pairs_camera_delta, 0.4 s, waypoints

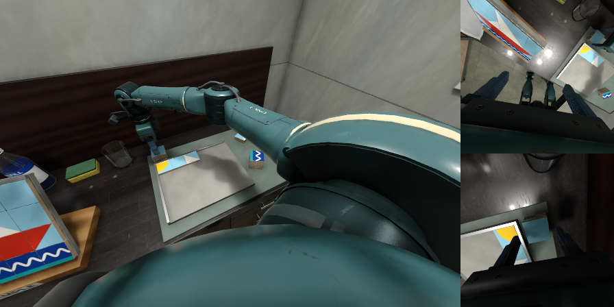R -302 -33 615, 1 69 72, -44 -65 62, 72. L -391 -15 188, 0 70 72, 71 -51 49, 110. Base. Head -45 46. Camera 500, 0 -70 -72

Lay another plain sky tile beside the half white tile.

R: position x=+1 y=+18 z=+19 rotation rx=+0.1 ry=-0.2 rz=+0.0 | L: position x=+0 y=+0 z=+0 | base forward=+0 left=+0 turn_left=+0.0
